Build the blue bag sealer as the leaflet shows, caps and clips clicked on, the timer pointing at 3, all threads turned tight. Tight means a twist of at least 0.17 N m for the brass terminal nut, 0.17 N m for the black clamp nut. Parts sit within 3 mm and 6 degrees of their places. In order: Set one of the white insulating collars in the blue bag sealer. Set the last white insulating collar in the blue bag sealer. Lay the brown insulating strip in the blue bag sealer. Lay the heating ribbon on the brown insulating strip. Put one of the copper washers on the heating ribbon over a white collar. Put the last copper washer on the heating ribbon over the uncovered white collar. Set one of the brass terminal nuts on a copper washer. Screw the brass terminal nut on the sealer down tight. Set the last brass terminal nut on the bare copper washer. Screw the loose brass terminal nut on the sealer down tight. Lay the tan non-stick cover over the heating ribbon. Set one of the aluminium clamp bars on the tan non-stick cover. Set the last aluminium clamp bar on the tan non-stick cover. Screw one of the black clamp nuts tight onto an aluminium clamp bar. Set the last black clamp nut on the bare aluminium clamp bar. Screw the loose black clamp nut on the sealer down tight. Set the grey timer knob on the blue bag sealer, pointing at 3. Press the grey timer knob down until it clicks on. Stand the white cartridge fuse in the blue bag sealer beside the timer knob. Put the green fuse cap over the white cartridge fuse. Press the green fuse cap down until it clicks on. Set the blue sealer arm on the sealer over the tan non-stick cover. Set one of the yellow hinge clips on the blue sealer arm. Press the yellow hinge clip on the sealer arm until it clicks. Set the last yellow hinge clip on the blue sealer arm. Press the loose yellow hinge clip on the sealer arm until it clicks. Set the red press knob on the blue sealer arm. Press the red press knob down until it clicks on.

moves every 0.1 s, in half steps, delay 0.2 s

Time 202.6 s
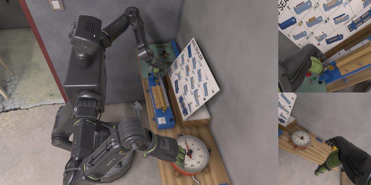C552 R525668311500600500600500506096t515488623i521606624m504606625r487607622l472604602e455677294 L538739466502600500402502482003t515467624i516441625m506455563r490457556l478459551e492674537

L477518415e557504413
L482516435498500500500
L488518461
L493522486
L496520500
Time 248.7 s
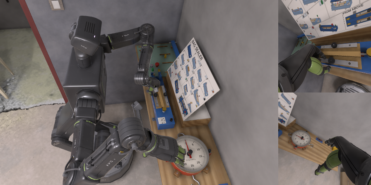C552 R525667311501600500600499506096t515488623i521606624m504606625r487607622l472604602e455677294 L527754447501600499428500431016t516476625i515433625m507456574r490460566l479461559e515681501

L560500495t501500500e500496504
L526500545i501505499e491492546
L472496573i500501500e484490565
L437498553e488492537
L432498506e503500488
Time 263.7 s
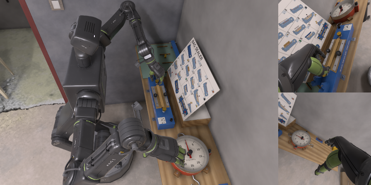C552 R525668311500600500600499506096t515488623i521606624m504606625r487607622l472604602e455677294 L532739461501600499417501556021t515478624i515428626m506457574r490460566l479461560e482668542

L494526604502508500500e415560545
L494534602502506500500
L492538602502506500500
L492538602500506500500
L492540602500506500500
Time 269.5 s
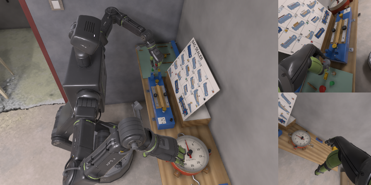C552 R525668311500600500600500506096t515488623i521606624m504606625r487607622l472604602e455677294 L533741488501600500426500567011t515472624i516437626m507454563r490457556l478458551e463685556

L510492396e589466451
L508502394
L508510396500502500500
L508514398
L508514398e580492420
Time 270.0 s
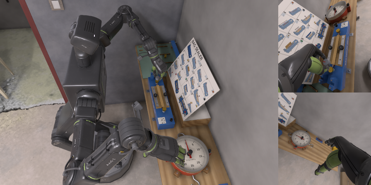C552 R525668311500600500600500506096t515488623i521606624m504606625r487607622l472604602e455677294 L535739460500600501427500568011t515472624i516437626m507454563r490457556l478458551e487677542

L506514398e575496414
L508514398500502498500e569502410
L508514398e561506407
L507514400e553512403
L505516400e545514402
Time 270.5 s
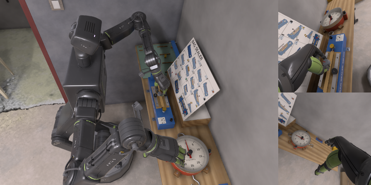C552 R525668311500600500600500506096t515488623i521606624m504606625r487607622l472604602e455677294 L538743434500600502428499569011t515472624i516437626m507454563r490457556l478458551e504676523

L507514400498502498500e537512402
L507514406
L504512424
L501512448
L499516476
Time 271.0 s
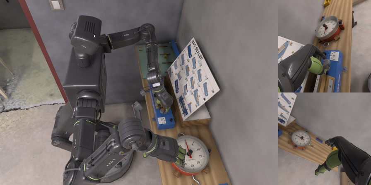C552 R525668311500600500600500506096t515488623i521606624m504606625r487607622l472604602e455677294 L540747406500600501429499570011t515472624i516437626m507454563r490457556l478458551e515679497

L498522496
L498514504
hold
L498498502
hold
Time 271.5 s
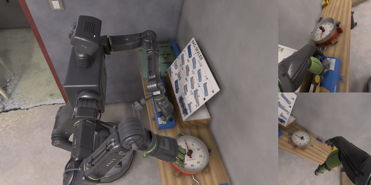C552 R525668311500600500600500506096t515488623i521606624m504606625r487607622l472604602e455677294 L541752398500600501429500570011t515472624i516437626m507454563r490457556l478458551e517684490

hold
hold
L498498504502500500500
hold
L498498504
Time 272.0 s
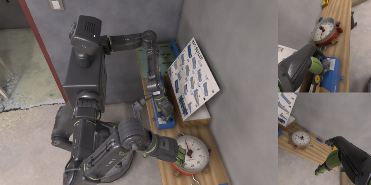C552 R525668311500600500600500506096t515488623i521606624m504606625r487607622l472604602e455677294 L541752398500600501429500570011t515472624i516437626m507454563r490457556l478458551e517684490

hold
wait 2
L496500502500498500500
L494502500500496500500t502489497i501510497
hold
hold
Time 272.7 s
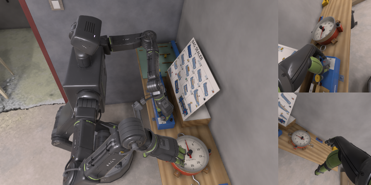C552 R525668311500600500600500506096t515488623i521606624m504606625r487607622l472604602e455677294 L540753399500600502428499569011t515472624i516437626m507454563r490457556l478458551e517683490

hold
L498498502498504500500
L500500502498506500500
L500502502500506500500t500490498
L498504502
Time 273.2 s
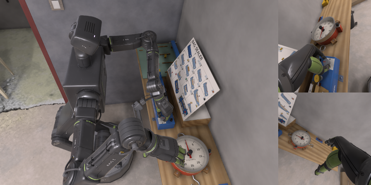C552 R525668311500600500600500506096t515488623i521606624m504606625r487607622l472604602e455677294 L540753398500600501429499570010t517471624i515437626m507454563r490457556l478458551e517684490

L498506502500502500500
L498506502
L498506502
L498506502
L498504502
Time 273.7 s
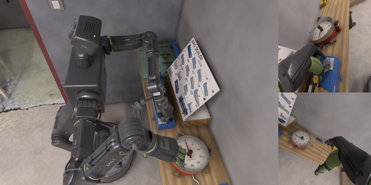C552 R525668311500600500600500506096t515488623i521606624m504606625r487607622l472604602e455677294 L540755399500600502431499572011t517472625i515437626m507454563r490457556l478458551e517685490

hold
hold
Lt499492498i501508498
Lt500497499i501503499
Lt500501500i500499500
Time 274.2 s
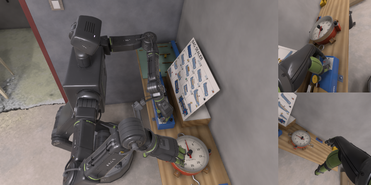C552 R525668311500600500600500506096t515488623i521606624m504606625r487607622l472604602e455677294 L540756399500600502431499572011t516472625i515437626m507454563r490457556l478458551e518686490

Lt501503500i500497500
Lt500505500i499495500
Lt500506500i500493500m500502504r500502504l501502503
Lt499502500i500495500m500503505l500501503
Li500498500m499501508r500502507l501502505
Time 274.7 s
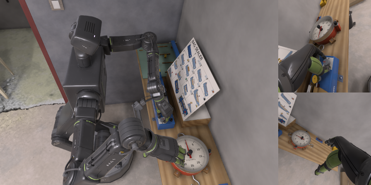C552 R525668311500600500600500506096t515488623i521606624m504606625r487607622l472604602e455677294 L540756398500600502431499572017t516476625i515433626m507455563r490457556l478458551e518686490

Lm499500506r500500504l500501503
Lt499499500m500499506r500500502
Lm500500502r500500502l500500502
Lm500500502r500500502
Lm500500502
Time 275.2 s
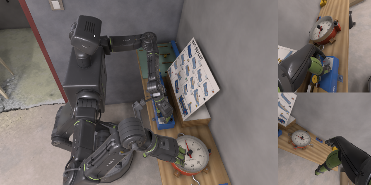C552 R525668311500600500600500506096t515488623i521606624m504606625r487607622l472604602e455677294 L540756398500600502431499572019t515477625i515429626m506457572r490459562l478460556e518686490

L498496502r500500502l500500502
L498486502e498484498
L496476502l501500501
L494476502500496498500r500501501
L494480504500490498500
L492486506498482500500
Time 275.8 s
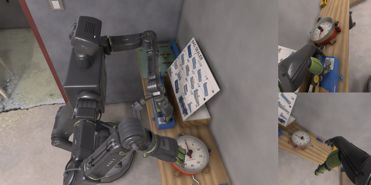C552 R525668311500600500600500506096t515488623i521606624m504606625r487607622l472604602e455677295 L540753398500600502430499572018t515477625i515429626m506457574r490459565l479460559e517684490

L488492507498474500500
L483498509498468500500
L482498507498468500500
L484498507498468500500
L486498507498470500500
